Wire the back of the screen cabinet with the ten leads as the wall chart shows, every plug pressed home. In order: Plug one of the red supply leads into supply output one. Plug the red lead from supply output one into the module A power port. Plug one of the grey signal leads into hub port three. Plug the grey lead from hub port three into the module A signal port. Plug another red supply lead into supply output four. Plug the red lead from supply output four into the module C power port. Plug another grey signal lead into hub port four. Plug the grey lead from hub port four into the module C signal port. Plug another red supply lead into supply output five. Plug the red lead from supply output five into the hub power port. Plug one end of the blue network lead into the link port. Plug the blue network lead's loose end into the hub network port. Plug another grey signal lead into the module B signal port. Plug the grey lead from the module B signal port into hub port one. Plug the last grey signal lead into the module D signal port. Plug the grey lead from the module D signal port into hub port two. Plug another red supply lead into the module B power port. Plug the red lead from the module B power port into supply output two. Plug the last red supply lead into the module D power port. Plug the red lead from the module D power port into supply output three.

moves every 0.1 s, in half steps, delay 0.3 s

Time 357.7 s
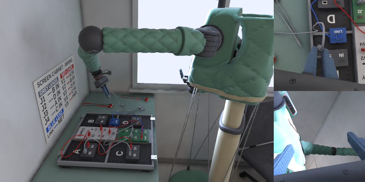C524 R601617613460414468421514560110e746635623 L454650564542590486468500405011e457536466

Re494506502 L487512469502428489500e527518427
L484512467505426490500e533516423
L484514467506426492500e539524417
Re496504501 L481508469506428492500e546536412
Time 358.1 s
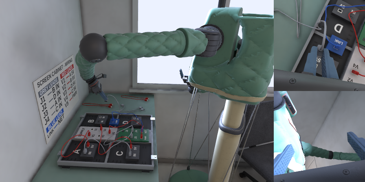C524 R601617613460414468422514560110e746635623 L451653556550586512525499403011e462541450

L480512467507428491500e550542413
L480512467508428493500e550526419
L478514467509428497500e546510431
L477516472509428497500
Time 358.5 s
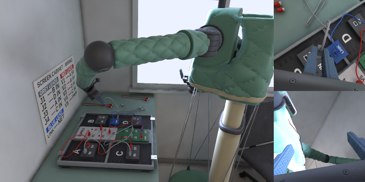C524 R601618613460414468421514560110e746635623 L447657549542582540570499428011e470545433

L480520473509430497500
L486526477508448499500
L488538479506464500500
L493552486503482501500
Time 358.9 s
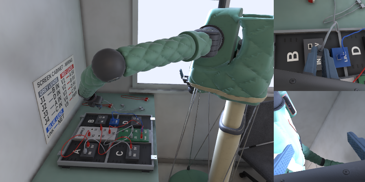C524 R601618613460414468421514560110e746635623 L442660543519577561596499472011e480549417

L497562492
L501560497
L503548501
L504528501
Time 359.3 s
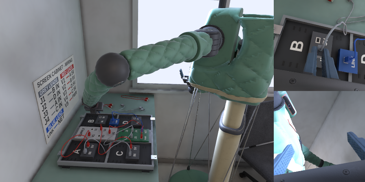C524 R601618613460414468421514560110e746636623 L439668539505575566600499493011e484551413

hold
hold
hold
hold
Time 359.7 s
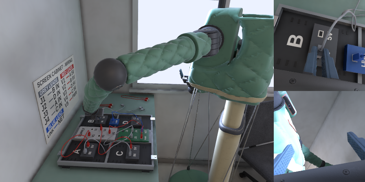C524 R601618613460414469421515560110e746635623 L439679539505575566600500494011e482557416

hold
hold
L503496503
hold
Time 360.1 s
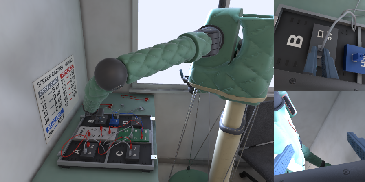C524 R601618613460414468421514560110e746635623 L439679539504575566600500494011e482557416

L503494503
hold
L503496501
hold
L503506501487500500500e481486524
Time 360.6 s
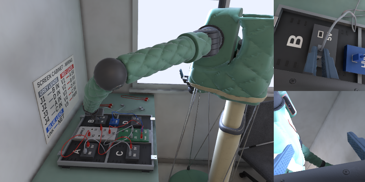C524 R601618613460414468421514560110e746635623 L439679539504575566600500494011e482557417

L503516501471498502500e459462552
L501518504469498502500e460468554
L501514502482498502500e479492531
L503508501e496516508
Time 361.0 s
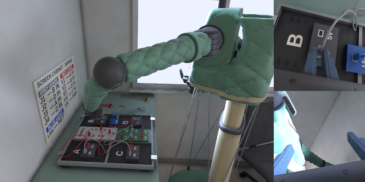C524 R601617613460414468422514560110e746636623 L439680539504578562600499494011e481556418

L504504505503500501500e502522499
L503504508511500500500e508534493
L504502505521500499500e524546472
L504504501525500498500
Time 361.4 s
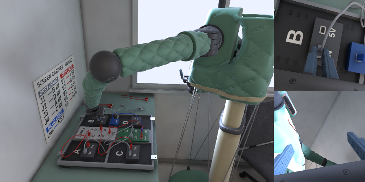C524 R601618614460414469421514560110e746635623 L439683539503585553600500495011e476552424

L501506497523500498500
L500508494515500499500
L502510493
L502512495
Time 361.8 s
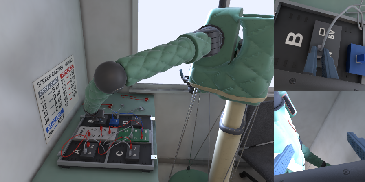C524 R601617613460414468421514560110e746635623 L439683539504576565600499495011e481560418

L504514499494500502500e496504506
L503510501
L503510501
hold
